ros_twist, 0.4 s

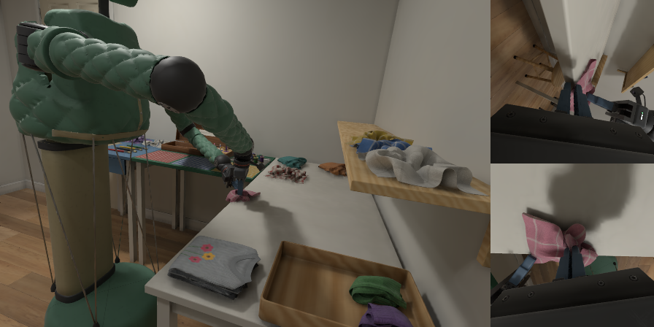R 606 147 814, -3 13 -99, 18 -98 -13, 3. L 567 255 782, 70 -60 -38, 29 -25 92, 8. Base. Camera 931 -849 1213, -29 92 -25, 94 32 8

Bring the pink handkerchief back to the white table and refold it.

right_twist: {linear: {x: 0.000, y: 0.000, z: 0.000}, angular: {x: 0.00, y: 0.00, z: 0.00}}
right_gripper: {position: 0.000}
left_twist: {linear: {x: -0.005, y: 0.000, z: 0.008}, angular: {x: -0.02, y: 0.01, z: 0.02}}
left_gripper: {position: 0.002}
cmd_vel: {linear: {x: 0.000, y: 0.000}, angular: {z: 0.000}}
